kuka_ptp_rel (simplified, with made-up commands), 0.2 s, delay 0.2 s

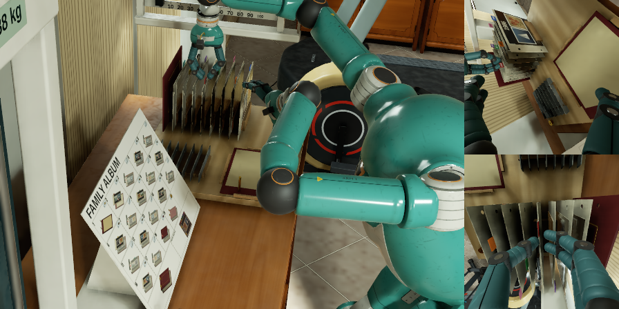R joints 128 99 -90 83 106 -101 28, 486 -493 187, 0 0 -100, 96 -29 0, 7, tips 0 -13 146, 12 12 146, -12 12 146. L joints 115 23 -61 113 57 -69 52, 374 -247 179, 30 -71 -64, -25 58 -77, 126, tips 0 91 135, 12 -91 136, -12 -91 136. Torso joints 392. Base. Camera 691 1389 1104, -13 -84 -53, -99 12 5

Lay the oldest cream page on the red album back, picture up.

R: PTP_REL {A1 -0.68, A2 -0.14, A3 -0.21, A4 0.01, A5 0.31, A6 0.47, A7 -0.09}
R: GRIP(7.6)
L: PTP_REL {A1 -0.01, A2 -0.02, A3 -0.01, A4 -0.10, A5 0.03, A6 0.05, A7 -0.07}
